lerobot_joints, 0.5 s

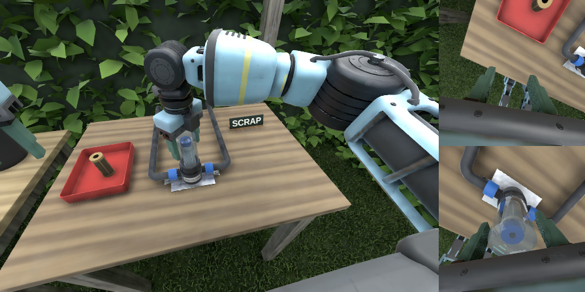R joints 129 9 -91 78 100 -92 -156, 530 4 146, 0 0 -100, 71 -70 0, 72. L joints 140 55 -86 106 108 -107 -111, 461 291 246, 0 0 -100, 26 -97 0, 52. Torso joints 386. Base. Camera 202 -17 452, 70 -15 -69, -21 -98 0
{"right_j1.pos": 129.0, "right_j2.pos": 8.8, "right_j3.pos": -91.3, "right_j4.pos": 78.4, "right_j5.pos": 99.9, "right_j6.pos": -92.4, "right_j7.pos": -155.8, "right_grip.pos": 65, "left_j1.pos": 140.1, "left_j2.pos": 55.3, "left_j3.pos": -86.4, "left_j4.pos": 106.0, "left_j5.pos": 108.4, "left_j6.pos": -107.0, "left_j7.pos": -111.1, "left_grip.pos": 47, "t1.pos": 385.5, "forward.pos": 0.0, "left.pos": 0.0, "turn_left.pos": 0.0}

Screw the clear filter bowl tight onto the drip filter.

{"right_j1.pos": 128.6, "right_j2.pos": 8.8, "right_j3.pos": -90.7, "right_j4.pos": 78.5, "right_j5.pos": 99.4, "right_j6.pos": -92.9, "right_j7.pos": -161.4, "right_grip.pos": 29, "left_j1.pos": 140.1, "left_j2.pos": 55.3, "left_j3.pos": -86.4, "left_j4.pos": 106.0, "left_j5.pos": 108.4, "left_j6.pos": -107.0, "left_j7.pos": -111.1, "left_grip.pos": 47, "t1.pos": 385.4, "forward.pos": -0.1, "left.pos": 0.0, "turn_left.pos": 0.0}
